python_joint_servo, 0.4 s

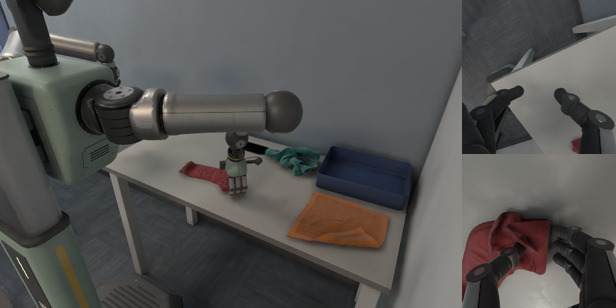R joints 97 64 -122 118 -54 -11 -86, 450 -294 23, 14 13 -98, -69 -70 -19, 37, tips 0 -28 145, 23 27 146, 0 27 147, -23 27 147. L joints 114 56 -121 118 -74 6 -61, 457 303 134, 0 0 -100, 86 -51 0, 42, tips 0 31 145, 23 -103 129, 0 -29 147, -23 -103 129. Torso joints 681. Base. Camera -343 -773 726, 73 45 -52, 52 -85 -1
right.servo_j([1.684, 1.114, -2.129, 2.062, -0.947, -0.190, -1.497])
right.gripper.move(0.037)
right.move_thumb(0.000, -0.028, 0.145)
right.move_index(0.023, 0.027, 0.146)
right.move_middle(0.000, 0.027, 0.147)
right.move_ring(-0.023, 0.027, 0.147)
left.servo_j([1.981, 0.984, -2.105, 2.064, -1.300, 0.102, -1.066])
left.gripper.move(0.042)
left.move_thumb(0.000, 0.031, 0.145)
left.move_index(0.023, -0.103, 0.129)
left.move_middle(0.000, -0.029, 0.147)
left.move_ring(-0.023, -0.103, 0.129)
torso.move(0.681)
base.move(0.000, 0.000, 0.000)

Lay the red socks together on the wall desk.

right.servo_j([1.682, 1.107, -2.129, 2.058, -0.945, -0.191, -1.494])
right.gripper.move(0.028)
right.move_thumb(0.000, -0.023, 0.145)
right.move_index(0.023, 0.022, 0.146)
right.move_middle(0.000, 0.022, 0.147)
right.move_ring(-0.023, 0.022, 0.147)
left.move_index(0.023, -0.102, 0.129)
left.move_middle(0.000, -0.029, 0.146)
left.move_ring(-0.023, -0.102, 0.129)
